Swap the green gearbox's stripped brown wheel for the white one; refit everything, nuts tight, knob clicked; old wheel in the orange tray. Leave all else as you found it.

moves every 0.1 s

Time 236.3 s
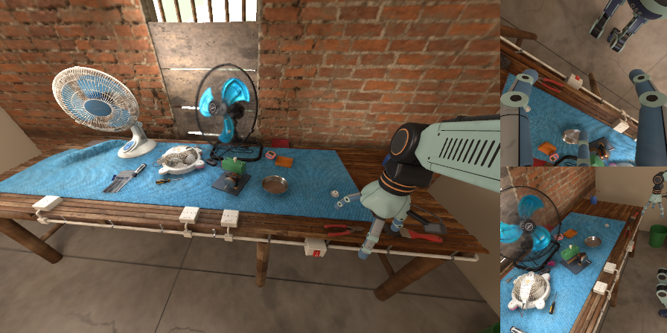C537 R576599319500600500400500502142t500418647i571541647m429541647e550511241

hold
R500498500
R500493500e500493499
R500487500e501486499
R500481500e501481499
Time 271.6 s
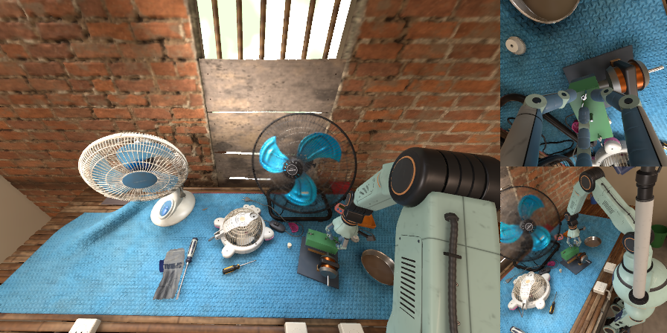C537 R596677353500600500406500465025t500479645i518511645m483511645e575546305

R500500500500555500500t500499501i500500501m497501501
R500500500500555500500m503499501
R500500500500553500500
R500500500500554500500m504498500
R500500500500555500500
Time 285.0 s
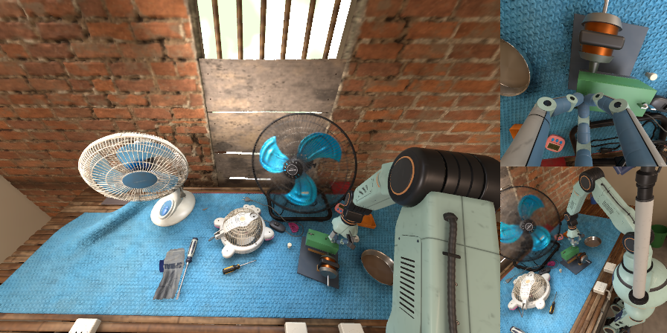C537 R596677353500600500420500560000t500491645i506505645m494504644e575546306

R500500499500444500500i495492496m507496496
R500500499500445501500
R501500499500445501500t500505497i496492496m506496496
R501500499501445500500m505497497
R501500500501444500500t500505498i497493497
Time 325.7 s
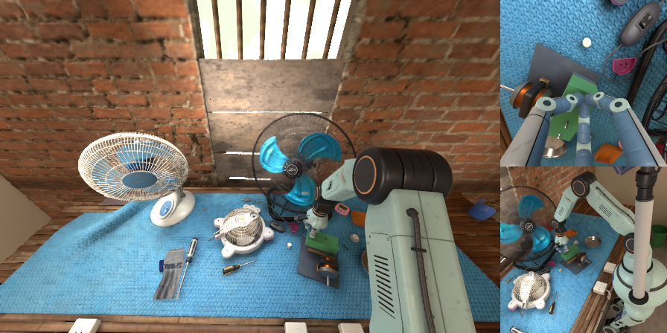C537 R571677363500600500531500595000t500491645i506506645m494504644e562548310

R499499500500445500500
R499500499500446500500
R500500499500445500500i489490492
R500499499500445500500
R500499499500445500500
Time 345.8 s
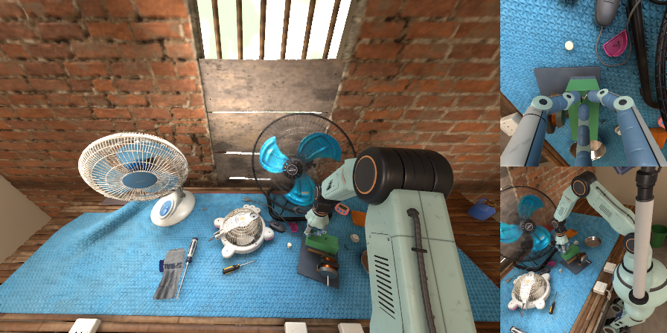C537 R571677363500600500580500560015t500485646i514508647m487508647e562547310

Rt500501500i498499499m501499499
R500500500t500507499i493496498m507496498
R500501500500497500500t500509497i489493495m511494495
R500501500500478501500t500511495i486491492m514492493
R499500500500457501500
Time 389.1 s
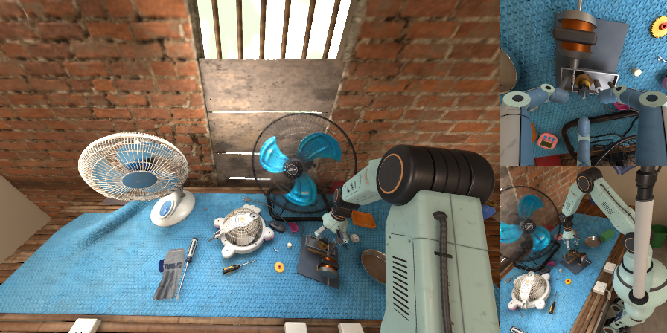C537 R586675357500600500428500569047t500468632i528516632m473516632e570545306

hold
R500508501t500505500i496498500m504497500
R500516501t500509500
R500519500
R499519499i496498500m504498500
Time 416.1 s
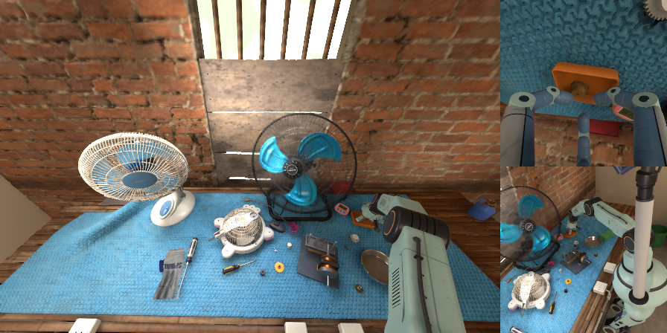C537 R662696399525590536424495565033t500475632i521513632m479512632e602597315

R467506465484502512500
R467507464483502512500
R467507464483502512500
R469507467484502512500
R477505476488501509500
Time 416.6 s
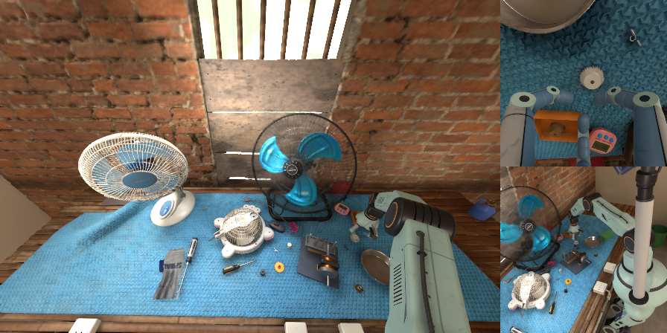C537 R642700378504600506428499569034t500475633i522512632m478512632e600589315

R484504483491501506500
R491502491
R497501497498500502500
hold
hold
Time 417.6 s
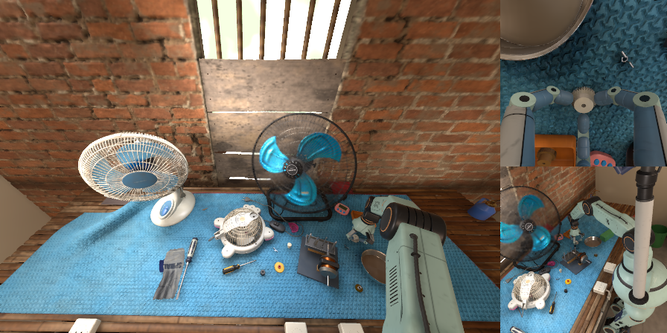C537 R639708375500600500428500570034t500475633i522512632m478512632e600595316

hold
hold
hold
Rt500505499i496498500m504498500
hold
Rt500505500i496498500m504498500
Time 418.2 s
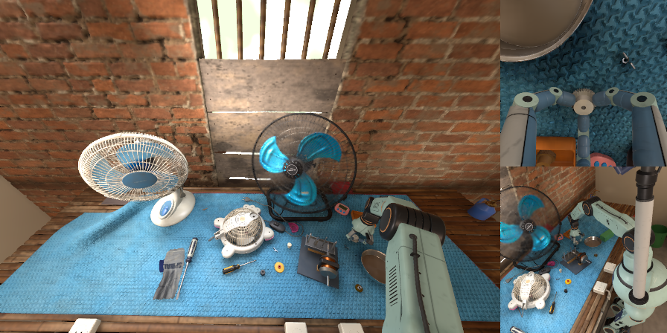C537 R639708374500600500428500570027t500479632i519511632m481511632e600595316

Rt500503500i496498500m504498500
Rt500503500i496498500m504498500
Rt500499499i499499499m501499499
Rt500502497i495497496m505497496
Rt500505496i491495493m509495493
Rt500507496i490495493m510495493
Rt500506497i491495495m509495495
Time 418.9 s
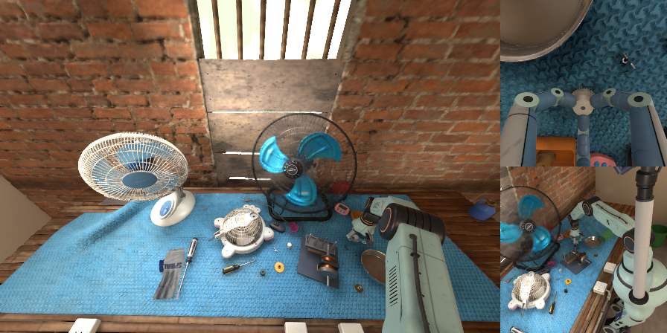C537 R639708374500600500428500570022t500481631i516509631m483509631e600595316

hold
hold
R500495500
R500488500
R500475500
R499463500
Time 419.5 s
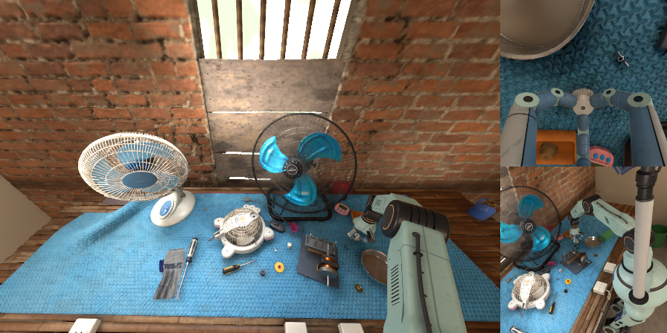C537 R639704374500600500428500570022t500481631i516509631m483509631e599590316

R495455499
R489452497499500500500
R479455493
R468461490
R460472487
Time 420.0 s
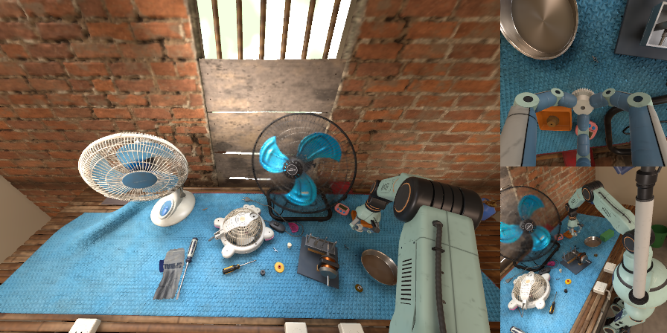C537 R632680372501600500428500570022t500481631i516509631m483509632e592566312

R454480486
R453486485
R451488484
R451489484
R452490484
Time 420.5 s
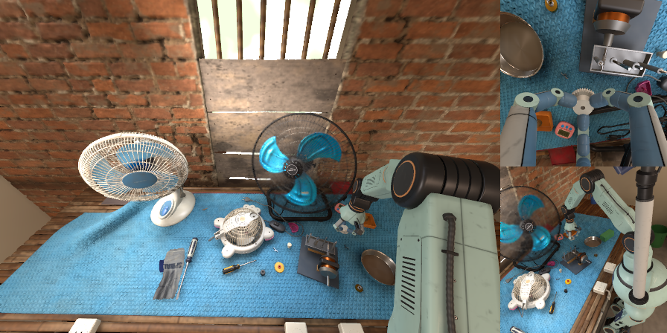C537 R606671364501600500428500570022t500481631i516509631m483509632e578548306

R454495485
R459502487
R474511492
R488515496
R497511499
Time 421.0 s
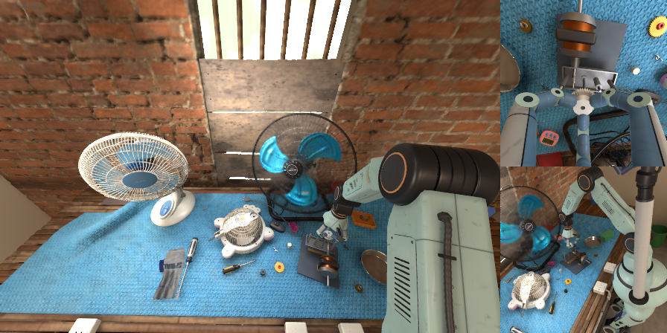C537 R586673357500600500428500570022t500481631i516509631m483509632e570544305

R500504500m509494494
hold
hold
hold
R500502500
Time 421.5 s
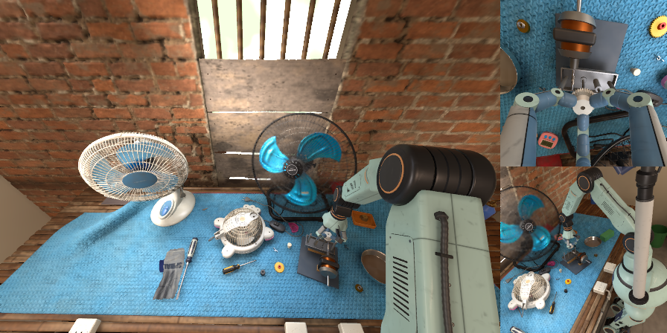C537 R586674357500600500428500570022t500480631i516509631m483509631e570544306

R500504500
R500505500
R500505500
R500505500
R500505500
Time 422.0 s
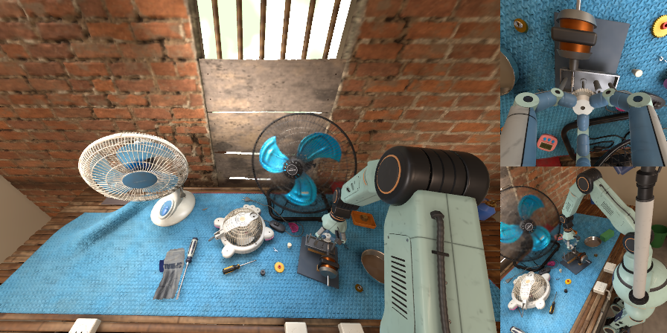C537 R586677357500600500428500570022t500480631i516508631m483509631e570546307

hold
hold
hold
R500509500
R500518500
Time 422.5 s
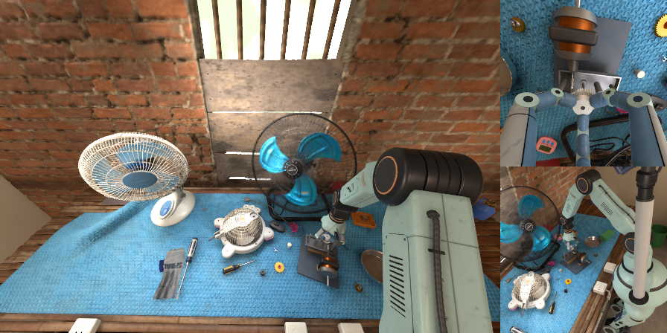C537 R586680357500600500428500570022t500480631i516508631m483509631e570547308

R500522500
R500522500
R500522500
R500521500
R500517500
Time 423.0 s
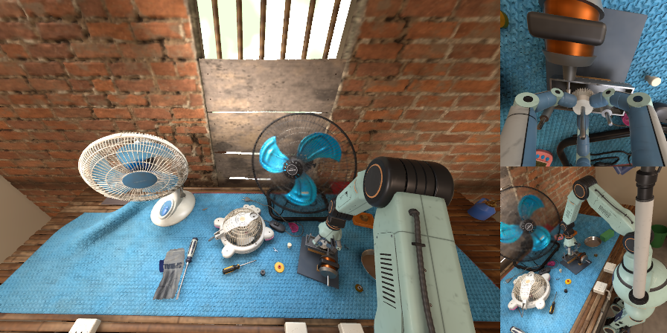C537 R586691357500600499428500570022t500480631i516508631m483509631e572556314

R500513500
R500508500
Ri493496496m509494494
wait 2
Rt500503498i496498498m505497497
R500500500t500501500i499500500m501500500
Rt500498500i502501500m498501500
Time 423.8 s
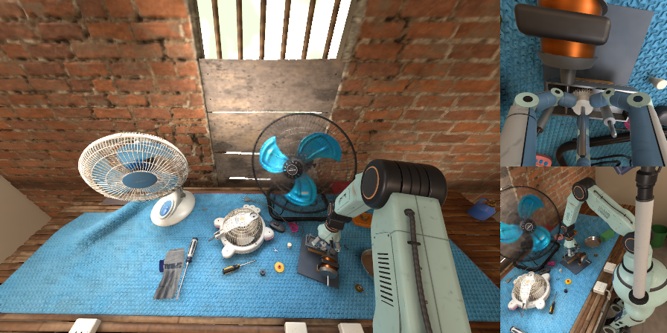C537 R586694357500600500428500570022t500480631i516509631m483509632e572558315

Rt500496500i503502500m497502500
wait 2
Ri502501500
Rt500499501i502502501m499501501
hold
R500499500m499501501
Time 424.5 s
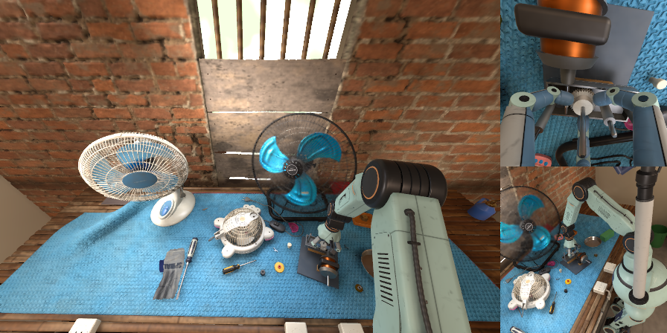C537 R586694357500600500428500570032t500476632i521512632m479511632e572558315

hold
hold
Rm500501500
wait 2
R500489500t500499500i501501500m499501500
R500479500
R500474500
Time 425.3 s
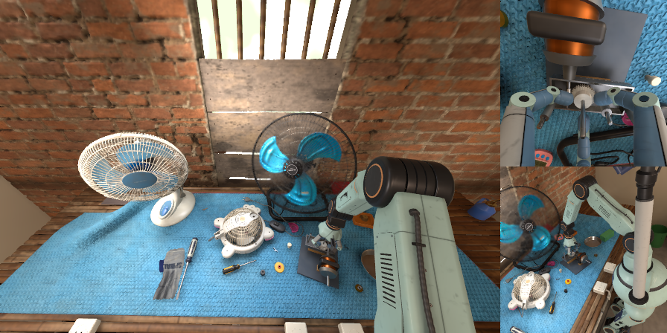C537 R586691357500600500428500570033t500475632i521512632m479513633e572554313

R500473500
R500472501
R501473499
R506472493
R512475485
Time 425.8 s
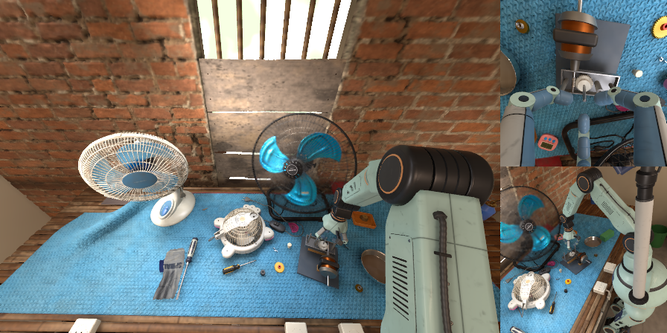C537 R587674356500600500428500570035t500475632i522513632m478513633e570544305

R520489474
R526504465
R529511462
R530512460
R529514461
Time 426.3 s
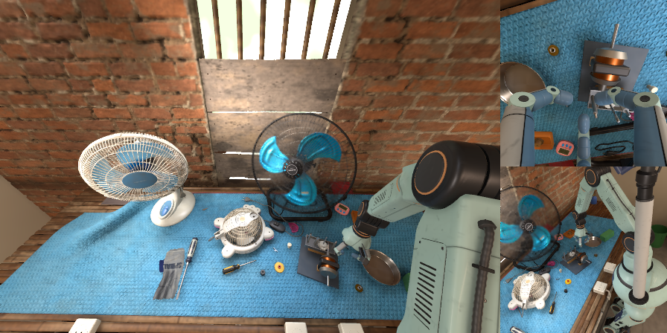C537 R601675337500600500428500570035t500475632i522513632m478513633e578539298

R528517463
R526524467
R522532470
R516539478
R510540486
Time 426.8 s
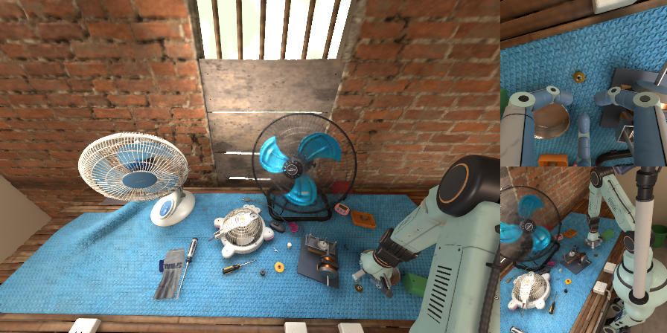C537 R614690320500600500428500570035t500475632i522513632m478513633e592547299

R505532493
R502522497
R500511499
hold
R499500500
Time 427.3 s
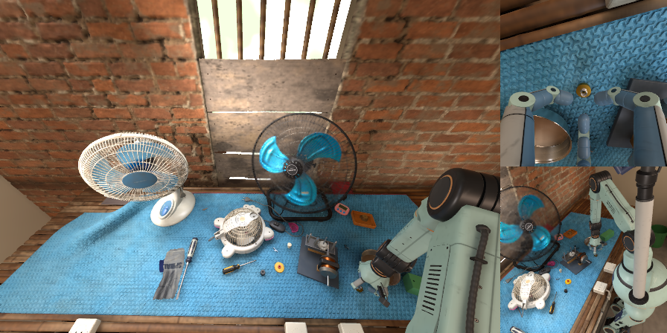C537 R615700318500600500428500570035t500475632i522513632m478513633e597555302

hold
R500501500
R500507499
R500514499
R500517500
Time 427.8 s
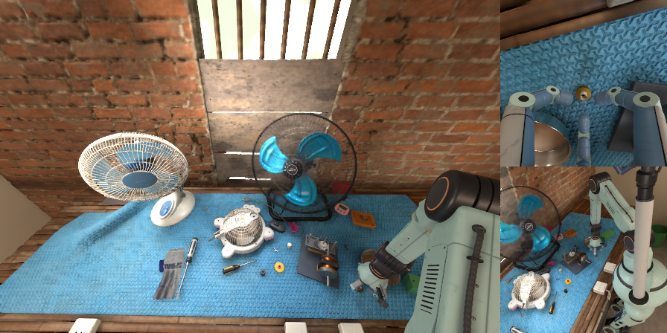C537 R615704318500600500428500570035t500475632i522513632m478513633e598558304

R500517500
R500516500
R500513500
R500507500
hold
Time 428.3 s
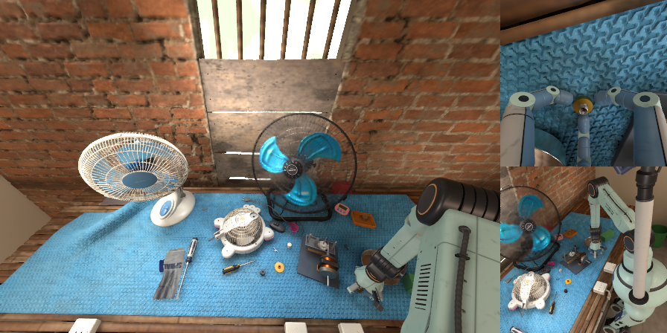C537 R615711318500600500428500570035t500475632i522513632m478513633e600565306

hold
Rt500505500i496497500m504497500
hold
Rt500505500m504497500
Rt500503500i496498500m504498500
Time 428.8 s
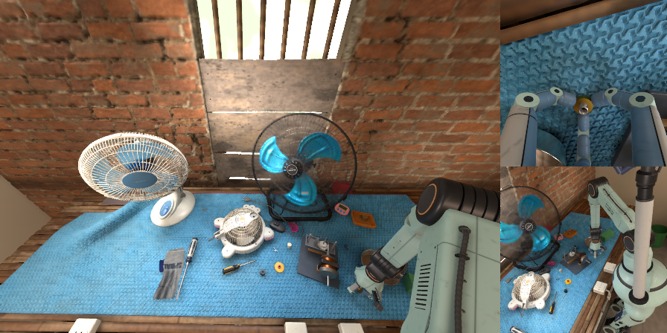C537 R615711318500600500428500570026t500479632i518510632m481511633e600565306

Rt500503500i496498500m505498500
Rt500498500i498499500m500500499
Rt500501499i497498498m503498498
Rt500503497i494496495m507496495
Rt500505497i493496495m508495495
Rt500504498i495497497m506497497
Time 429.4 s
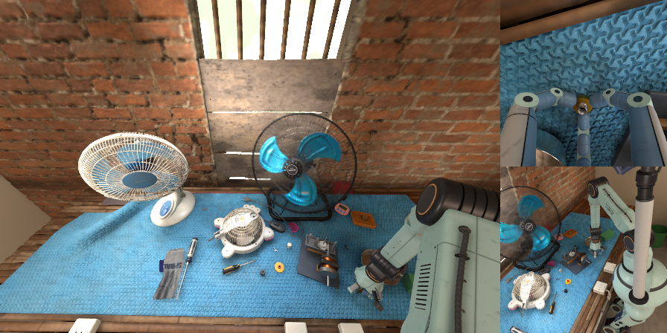C537 R615711318500600500428500570022t500480632i516509631m484509632e600565306

Ri496498498m505497497
hold
hold
R500496500
R500489500
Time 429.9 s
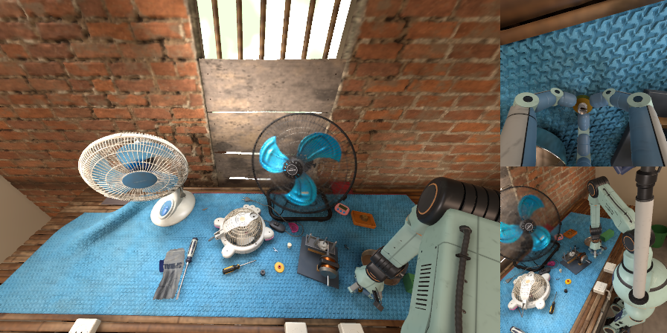C537 R615710318500600500428500570022t500480632i516509632m484509632e600564306

R500476500
R500465500
R498457503
R494455508t500504497i495497497m505495496
R489458515500499500500t500505497i494496496m506495496
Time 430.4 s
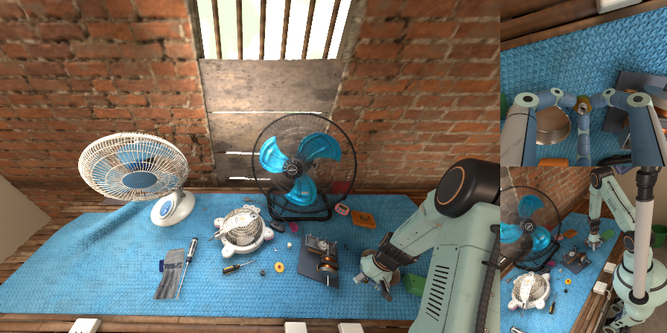C537 R613689321500600500428500570022t500480632i516509632m484509632e593548299

R484461522t500506497i493496496
R479469529m507495495
R475477534499500499500
R473483536
R472487537499499499500t500504498i495496497m506495497
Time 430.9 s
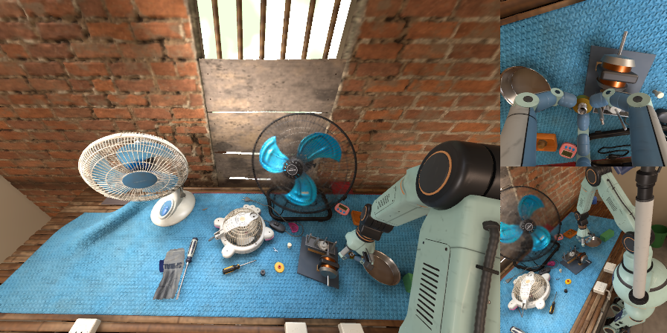C537 R602675336502600499428502569022t500480632i516509632m483509632e578539298

R472488538m506495496
R471489538t500505497
R473496535500500500500
R477504530500499499500
R486511519
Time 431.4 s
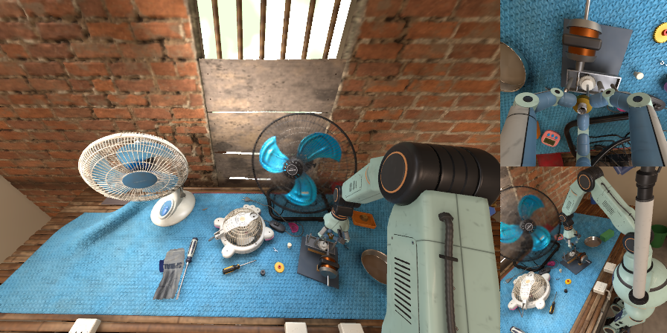C537 R587672355504600498427504568022t500480632i516509632m483509632e569543305

R494514508
R499509502i494496496
hold
hold
hold
R500502500
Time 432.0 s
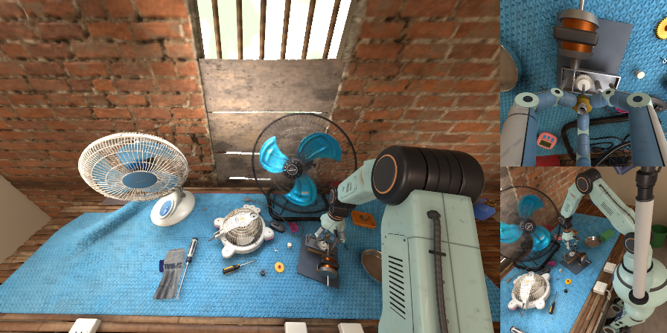C537 R586676357504600498427504568022t500480632i516509632m483509632e568546307

R500505500
R500506500
R500505500
R500505500
R500505500
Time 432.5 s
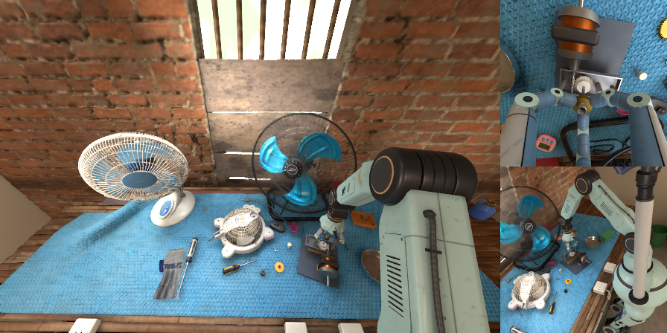C537 R586679357504600498427504568022t500480632i516509632m483509632e569547309

R500503500
hold
Rt500504497i496496497m505496496
Rt500504498i497497498m504496497
R500501500
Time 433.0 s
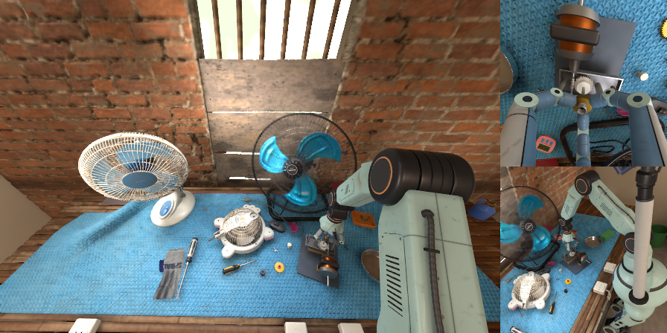C537 R586679357504600498427504568022t500480632i516508632m483508632e569548309

R500509500
R500517500
R500521500
R500521500
R500518499
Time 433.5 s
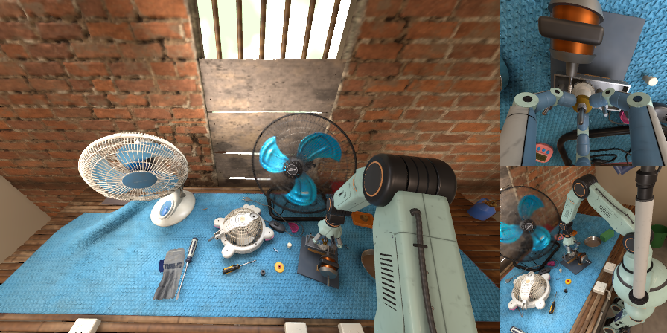C537 R586688357504600498427504568022t500480632i516508632m483508632e570554313

R500514500
R500507500
hold
hold
Rt500502499i499498499m502498499
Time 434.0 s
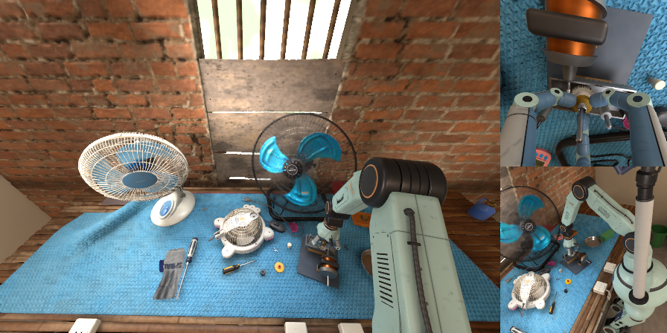C537 R586692357504600498427504568022t500480632i516508632m483508632e570556314

Rt500499500i499500500m501500500
Rt500498500i502501500m498501500
Rt500496500i504502500m496502500
hold
hold
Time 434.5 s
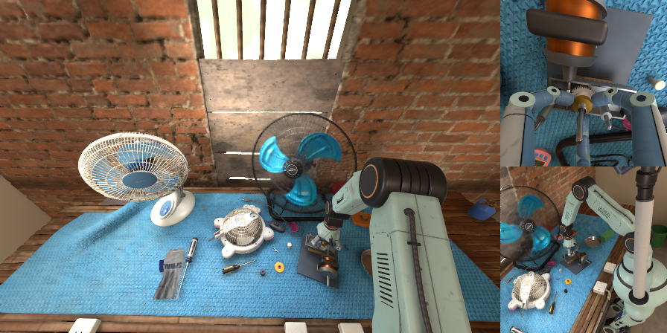C537 R586692357504600498427504568031t500475632i520510632m480510632e570556314

Ri502502500m498502500
hold
Ri501502500
Ri501501501
R500499500
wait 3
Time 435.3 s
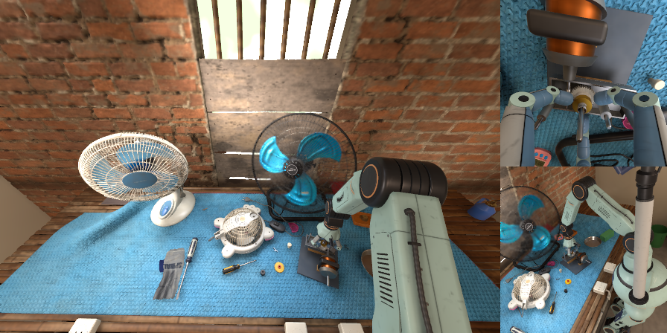C537 R586692357504600498427504568034t500475632i522512633m478512632e570556314

R500492500
R500482500
R500477500
R500477500
R500477500
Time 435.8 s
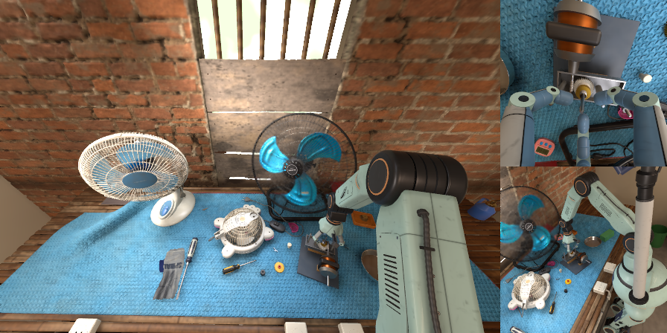C537 R586681357504600499427504568034t500475632i522512633m478512632e569550310

R499476500
R493474496
R484475491
R471488485500501501500
R461504479
